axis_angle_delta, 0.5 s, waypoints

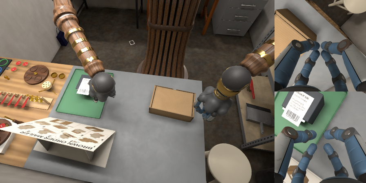R 680 -336 153, -36 -34 -87, 18 89 -42, 32, tips 0 -26 179, 26 0 178, 0 26 178, -26 0 179. L 725 205 164, 0 0 -100, 9 100 0, 12, tips 0 16 179, 15 0 178, 0 -16 179, -16 0 179. Base. Camera 1058 -45 862, -49 -12 -86, -18 98 -4

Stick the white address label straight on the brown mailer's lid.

right position: 2.5 -8.7 -4.1; rotation: -0.34 0.85 0.41 20.7; gripper: 3.3; index: 0.0 0.0 0.0; middle: 0.0 0.0 0.0; ring: 0.0 0.0 0.0
left position: 0.0 0.0 0.0; rotation: -0.47 0.52 0.71 0.1; gripper: 1.2; thumb: 0.0 0.1 0.0; index: 0.1 0.0 0.0; middle: 0.0 0.0 0.0; ring: 0.0 0.0 0.0
base: 0.0 0.0 0.0
